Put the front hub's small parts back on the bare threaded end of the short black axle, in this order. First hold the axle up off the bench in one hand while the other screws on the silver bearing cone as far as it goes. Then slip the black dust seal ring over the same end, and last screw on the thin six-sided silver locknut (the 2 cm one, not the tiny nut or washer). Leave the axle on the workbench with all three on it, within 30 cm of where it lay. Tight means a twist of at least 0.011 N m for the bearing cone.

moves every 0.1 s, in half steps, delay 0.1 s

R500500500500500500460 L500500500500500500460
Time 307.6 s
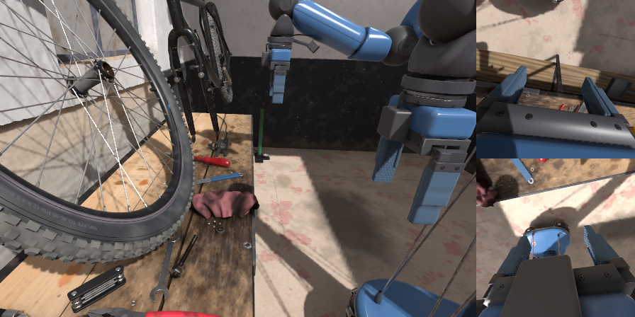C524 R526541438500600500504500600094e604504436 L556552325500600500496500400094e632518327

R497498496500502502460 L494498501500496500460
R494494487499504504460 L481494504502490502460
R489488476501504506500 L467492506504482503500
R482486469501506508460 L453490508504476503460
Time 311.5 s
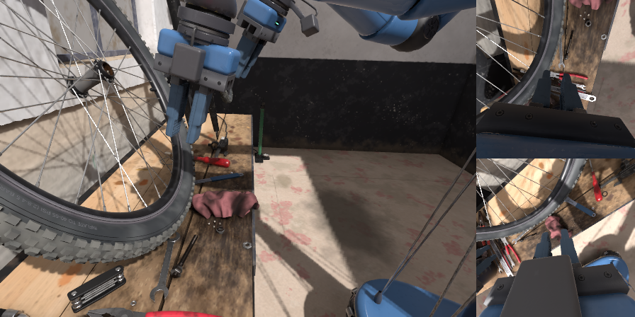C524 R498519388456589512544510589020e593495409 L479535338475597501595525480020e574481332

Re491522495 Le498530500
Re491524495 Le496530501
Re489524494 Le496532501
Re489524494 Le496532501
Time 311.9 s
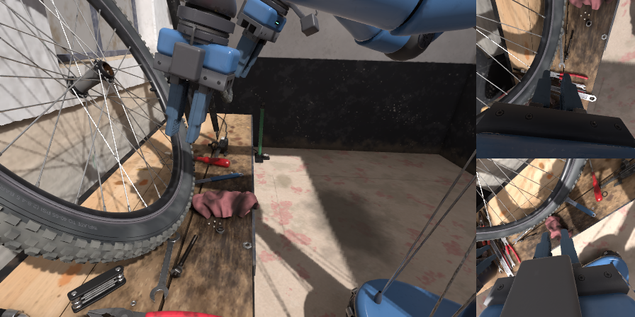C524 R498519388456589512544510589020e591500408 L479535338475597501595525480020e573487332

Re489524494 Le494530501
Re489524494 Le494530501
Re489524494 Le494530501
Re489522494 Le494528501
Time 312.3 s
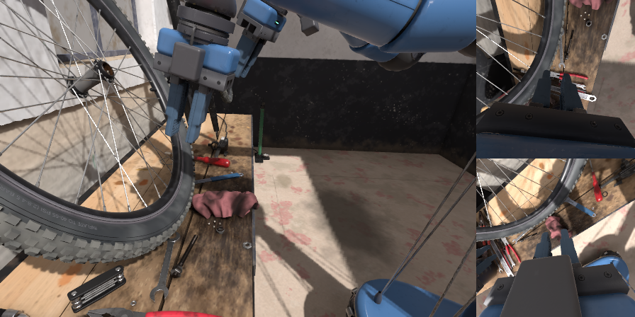C524 R498519388456589512544510589020e589505407 L479535338475597501595525480020e572494332

Re489522494 Le494526501
Re489522494 Le492526501
Re487522494 Le492526501
Re487520494 Le492526501
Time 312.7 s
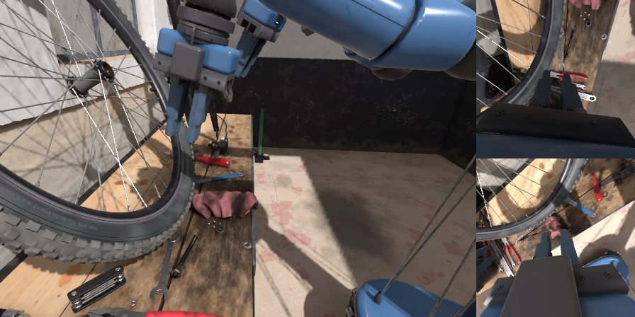C524 R498519388456589512544510589020e586510406 L479535338475597501595525480020e571501332

Re489520494 Le492524501
R500500500e489518494 Le492522501
Re491516495 Le494520501
Re493514495 Le494516501
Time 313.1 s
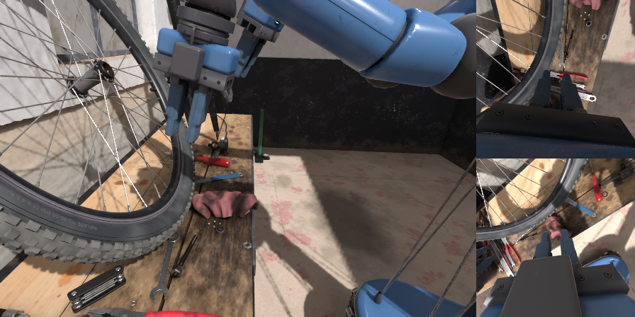C524 R498519388456589512544510589020e583514405 L479535338475597501595525480020e569506332

R502500500e492512497 L500500500e496514501
Re494510497 Le496512501
hold
Re498506498 Le498508500
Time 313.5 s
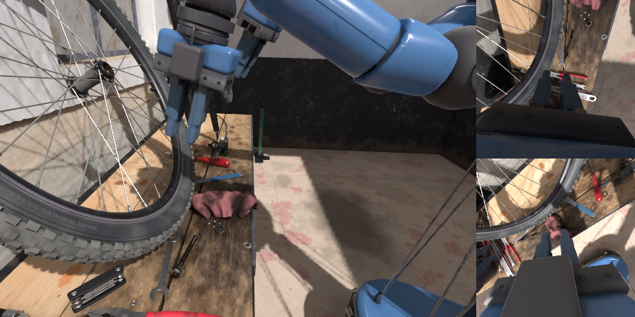C524 R498519388456589512544510589020e581517404 L479535338475597501595525480020e568509333

L502502500
hold
hold
hold
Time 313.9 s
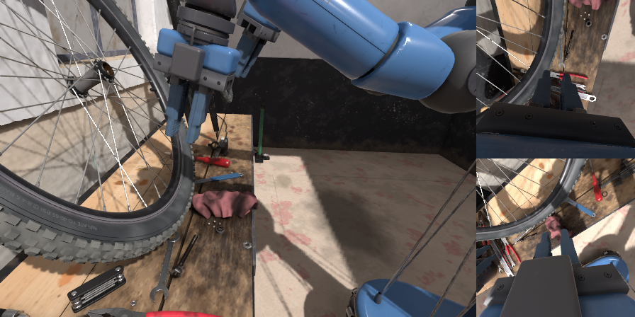C524 R498519388456589512544510589020e581518404 L479535338475597501595525480020e567510333

hold
R500506500e500508500 L500506500e500508500
R500516500e500518500 L500516500e500518500
R500526500e500528500 L500526500e500528500
R500536500e500536500 L500534500e500536500
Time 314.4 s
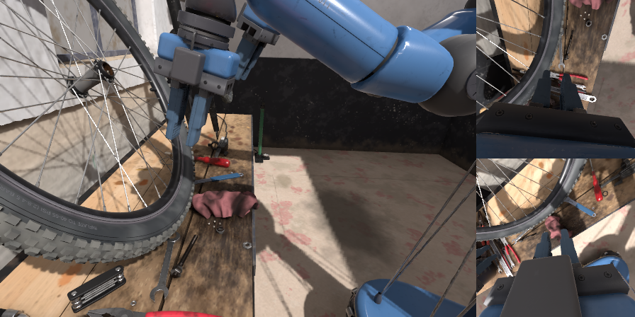C524 R498521388456589512544510589020e581520404 L479537338475597501595525480020e567512333

R500546500e502546500 L500544500e502544500
R500552500e504550501 L500554500e502550500
R502554500e504550501 L500554500e502550500
R502548500e502546500 L502546500e502546500
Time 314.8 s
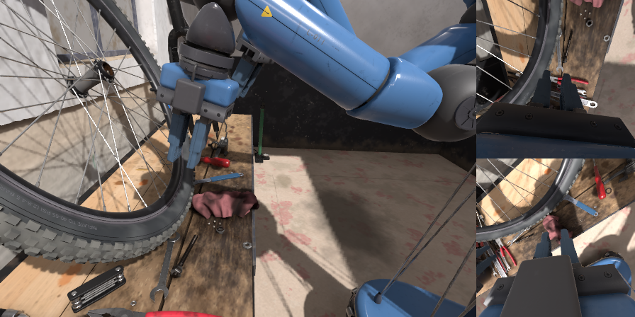C524 R498531388456589512544510589020e581529404 L479547338475597501595525480020e567521333

R500540500e500542500 L502540500e500542500
R500538500e500540500 L500540502e500542500
R502542500e500542500 L500540500e500542500
R502540500e500542500 L500538500e500540500
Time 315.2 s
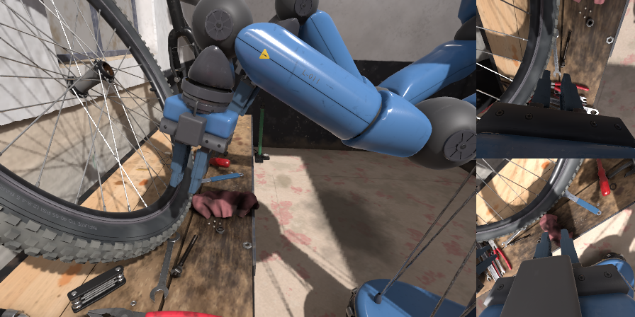C524 R498540388456589512544510589020e581539404 L479557338475597501595525480020e568531333

R500540500e500540498 L500538500e500542500
R500542500e500542500 L500544500e500544500
R500542500e500544500 L502544500e500544500
R500544500e502544500 L502544500e500544500
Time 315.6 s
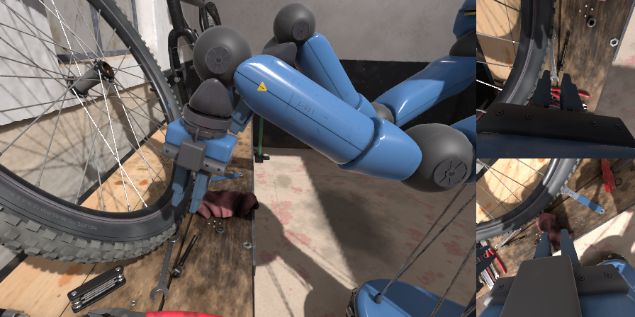C524 R498550388456589512544510589020e581548404 L479566338475597501595525480020e567540333

R502540500e500542500 L500538500e500542500
R502540500e500542500 L500540500e500542500
R500540500e500542500 L500540500e500542500
R500542500e500542500 L500542500e500544500
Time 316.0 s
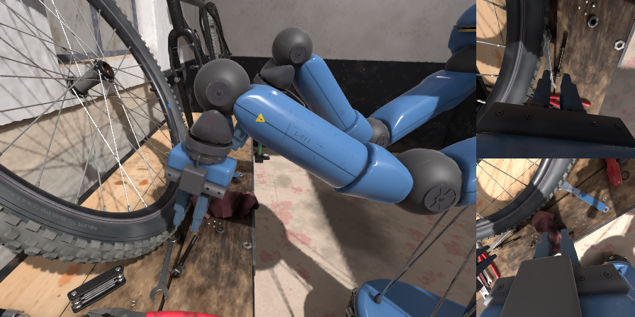C524 R498559388456589512544510589020e581558404 L479576338475597501595525480020e568550333

R500538500e500540498 L500538500e500542500
R502528500e498534498 L502530500e498536500
R502518500e498522498 L502516500e498524500
hold
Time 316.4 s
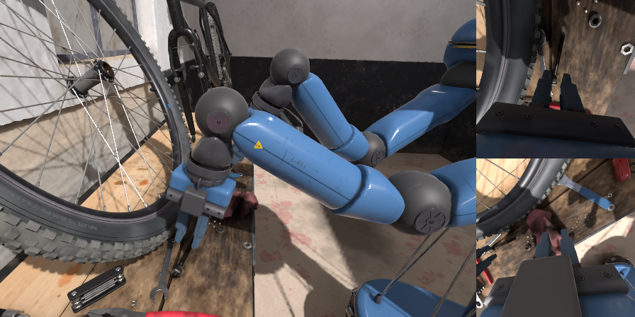C524 R498567388456589512544510589020e581566404 L479584338475597501595525480020e567558333

L500500500
hold
hold
hold
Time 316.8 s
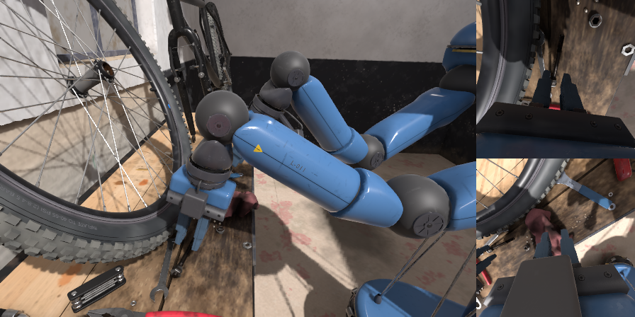C524 R498568388456589512544510589020e581567404 L479585338475597501595525480020e567559333

L498512500500500502497
L496524501
L494534501
L492538501502498502500
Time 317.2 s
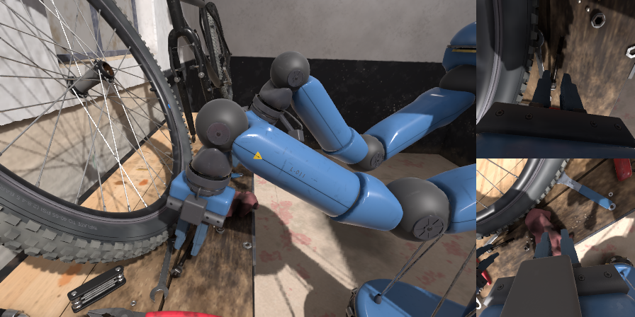C524 R498568388456589512544510589020e581567404 L478588338474597501595526480017e568561333

L492534501
L494526499
L496516499
L498510500
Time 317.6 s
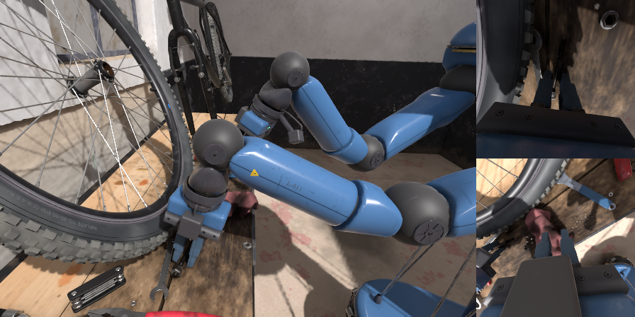C524 R498568388456589512544510589020e581567404 L477594338473596501594527481017e568563333

L498512500500500500483
hold
hold
hold
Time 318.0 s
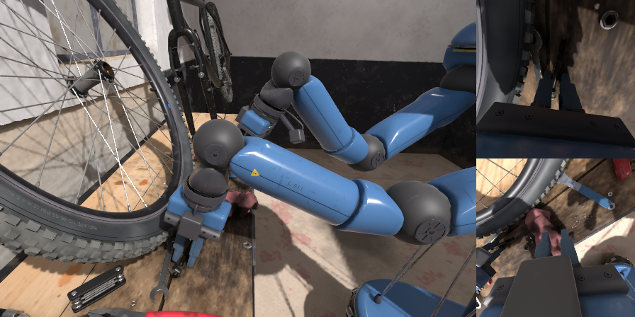C524 R498568388456589512544510589020e581567404 L477594338473596501594527481016e568562332

hold
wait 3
L498502500
L500492500500500500500
L504480501504500501500
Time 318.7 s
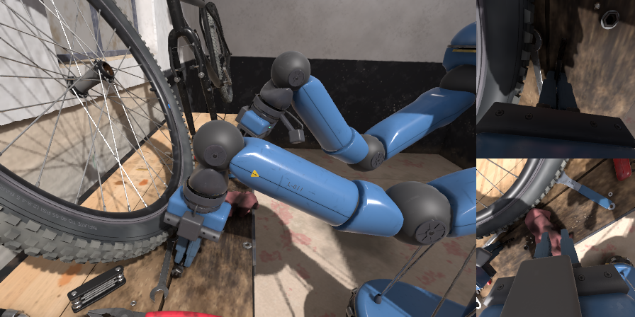C524 R498568388456589512544510589020e581567404 L477595338473596501594527481007e568562332

L508468499512498502500
L513466496520496503500
L513468494526496503500
L513472494530496502500
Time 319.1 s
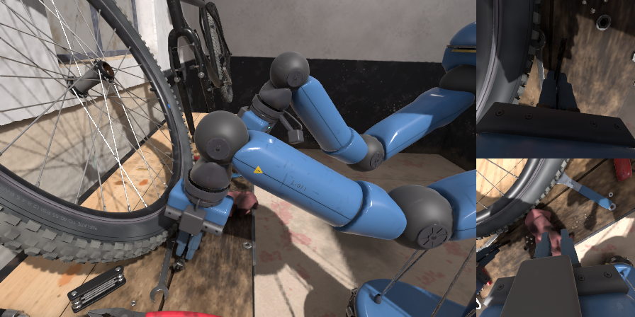C524 R498568388456589512544510589020e581567404 L478589338472596509594529484007e569563330

L511474493534496503500
L513480496536496503500
L513484496536496503500
L510486497536496505500
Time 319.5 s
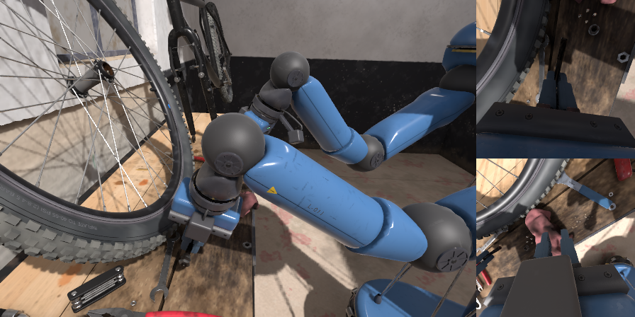C524 R498568388456589512544510589020e581567404 L481584336469590531594534495007e570567322

L510490497536496505500
L510492497536496503500
R500500498 L510492497536496503500
R498504486502500498500 L511490495534496503500
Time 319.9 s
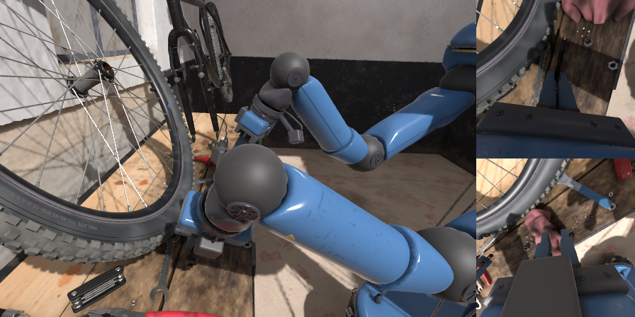C524 R498568388456589512544510589020e581567404 L483582336466578553593536508007e574572315

R496510471503500496500 L511490495534496503500
R492518455501498494500 L511490495536496503500
R490524442501500492500 L511490495536494505500
R489528434503500492500 L511490495536494505500
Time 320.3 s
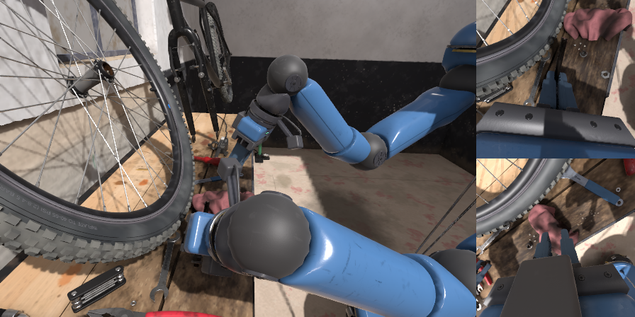C524 R497571382458590513544507590020e581564401 L485580335462561570592534520007e578578310

R489532432503500492500 L511490493536496503500
R488536436503500492500 L511490493536496503500
R489538444501500492500 L509490493534496503500
R492540455501498494500 L509488493534496504500
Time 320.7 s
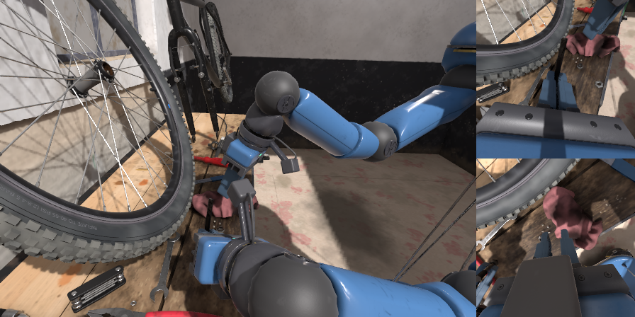C524 R494578368465592516545502589020e580554394 L487578334458539582590529533007e584584307

R493538465 L511488493534496504500
R495532475500500500500 L511490493534496502500
R498522484500500498500 L509490493530496502500
R499512492 L507492493524496503500
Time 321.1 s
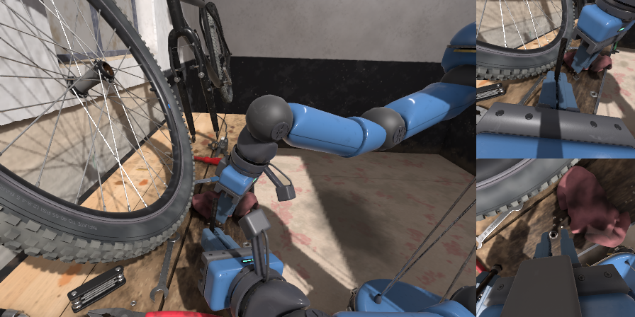C524 R493587359467593516544500590020e580546390 L489576332454516588588522542007e589589305

L504494497516498502500
L504496499508500501500
L502498500
hold
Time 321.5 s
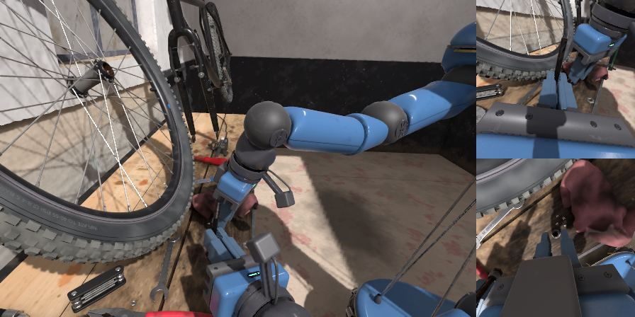C524 R492588358468593516544499590020e579543389 L490574331453504588587517546007e591591305

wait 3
L502498502
hold
hold
L500498500
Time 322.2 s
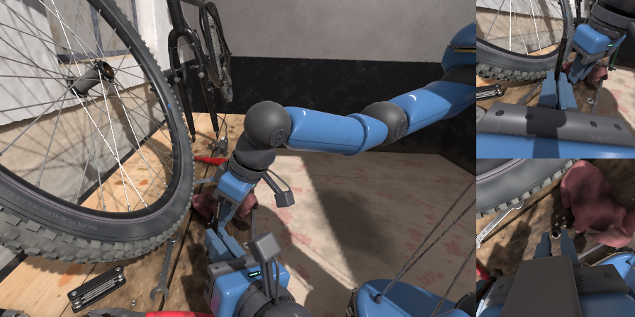C524 R492588358468593516544499590020e579543389 L491574331453504588587517546007e591591305

hold
R500500500500500502500
R498502502501504504500
R494506503505508509500
R492508503505510511500
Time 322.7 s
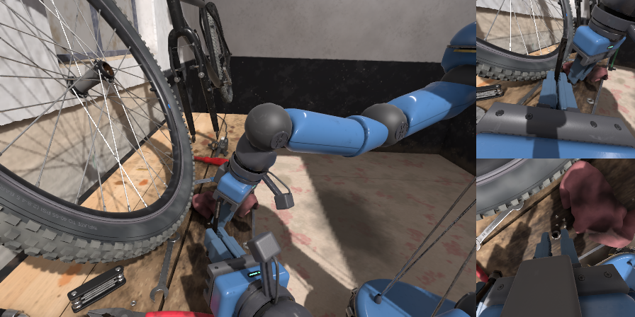C524 R492589359466592518546500589020e580544389 L490574331453504588587517546007e591591305

R494514503505510509500
R494514501503506506500
R498512500502502502500
R500512500
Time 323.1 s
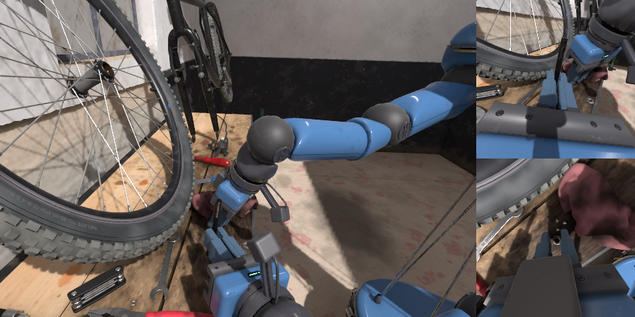C524 R490592359462590523551500586020e580544388 L490574331453504588587517546007e591591305

R500508500
hold
hold
R502498500500500500480
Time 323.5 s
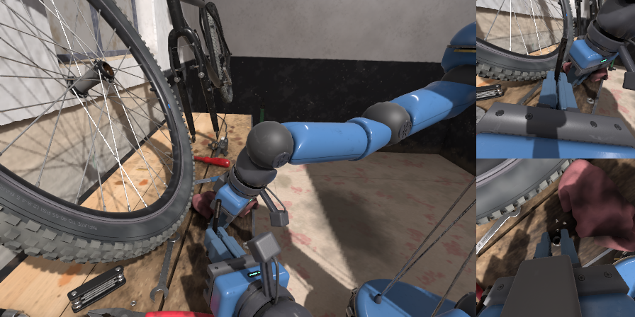C524 R490593359462590523551500586020e580543388 L490574331453504588587517546007e591591305

hold
hold
R500500500
hold
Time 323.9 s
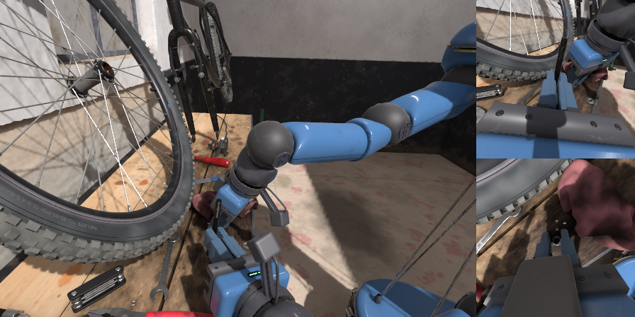C524 R490593359462590523551499586015e580543388 L490574331453504588587517546007e591591305

hold
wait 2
R500492500
R500486500
R500478502500494502500
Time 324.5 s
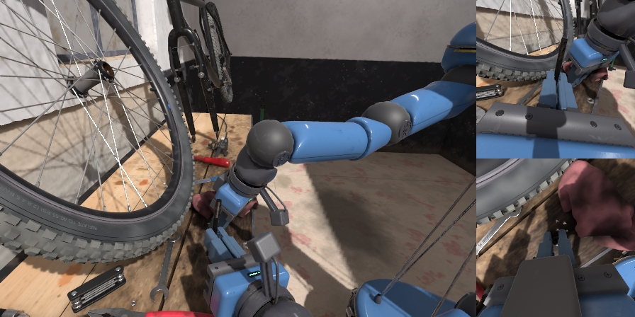C524 R490592359462590523551499586013e580543388 L490574331453504588587517546007e591591305

R501472504499488504500
R501472508501482504500
R499470510503476506500
R500472512503470508500
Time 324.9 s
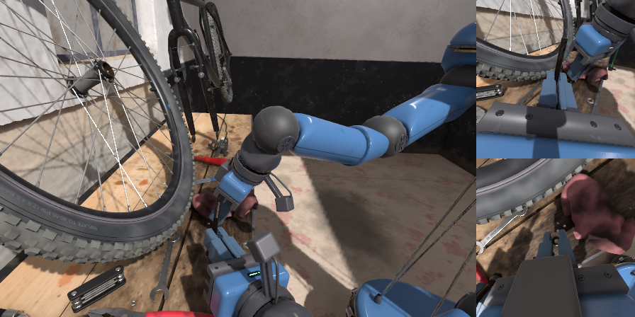C524 R490587360458589519541500591013e582551389 L490574331453504588587517546007e591591305

R500472514503466508500
R500472514503466510500
R500472514505466511500
R502472512505466509500
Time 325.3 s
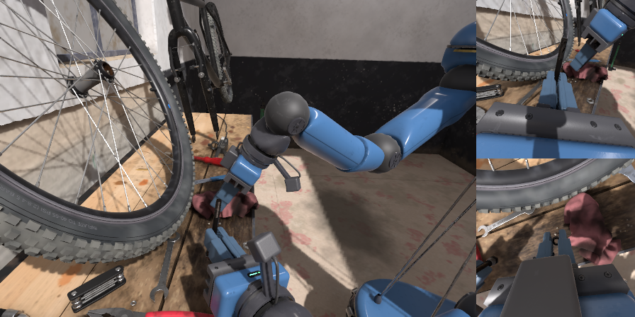C524 R490580363448585509517501599013e584563393 L490574331453504588587517546007e591591305

R501472510503466508500
R500472512503464510500
R500472512503464510500 L499498504
R503472510503466508500 L500498514
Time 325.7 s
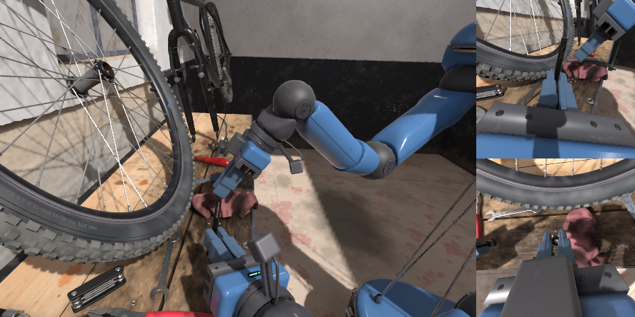C524 R490574365441581496490498599013e585570398 L490574331453504588587517546007e591591305

R503472510503466508500 L501498526
R503472510503466508500 L499500540
R501470510503466508500 L497500552
R501470510503464510500 L498500562
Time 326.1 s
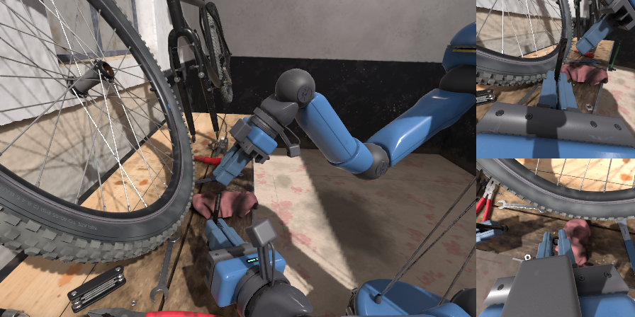C524 R491567368439576480462493592013e584573404 L490574340453504588587517546007e592593310

R501470510503464510500 L497500566
R501470508503466508500 L497498568
R501470508501466508500 L497498566
R503470508501466508500 L497500566
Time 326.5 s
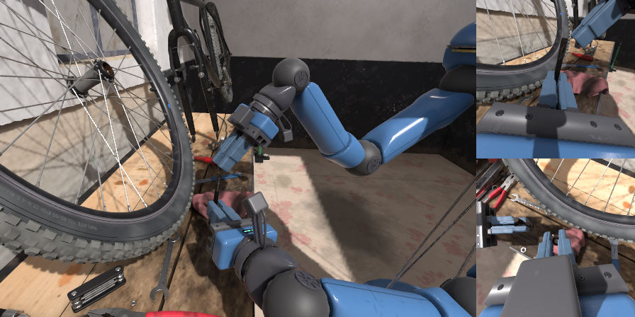C524 R491561370441573465439488579013e582572409 L489574354453504588587517546007e592595316

R503470508503464508500 L497500568
R503468510503464510500 L498500564
R503470510503466510500 L497498556
R505472509503466508500 L498498544
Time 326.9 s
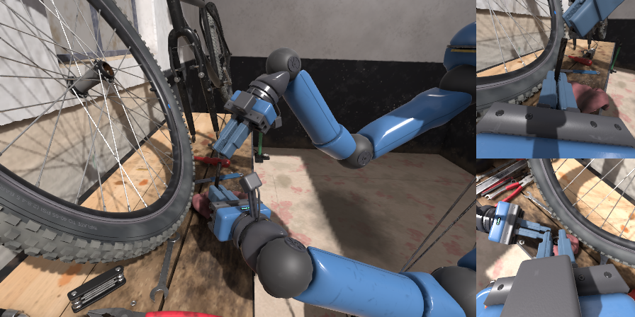C524 R491555372447569451422482559013e578569415 L488575368453504588587517546007e592596322

R503474508503468508500 L500498530
R503484506501474506500 L500498514
R501494504501480504500
R500506500501486504500 L500500500
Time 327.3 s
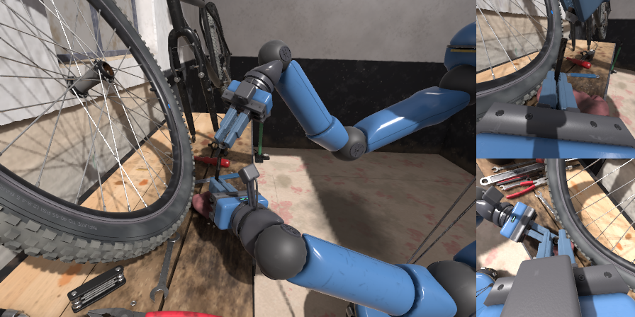C524 R492551373454568443413477543013e576566418 L488575373453504588587517546007e592596324

R498512500
R498516500500498500500
R498512500
R500506500
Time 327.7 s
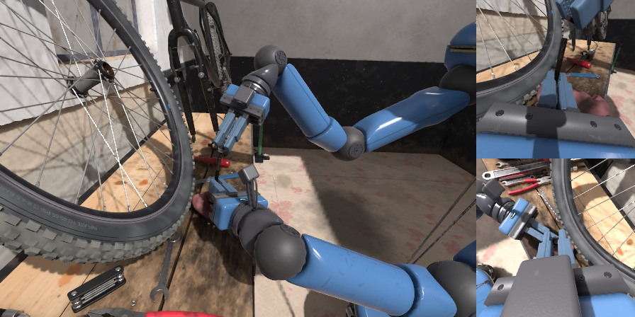C524 R491554373456567441411476539013e576567419 L488575373453504588587517546007e592596324

hold
hold
hold
R500504498
R500506498
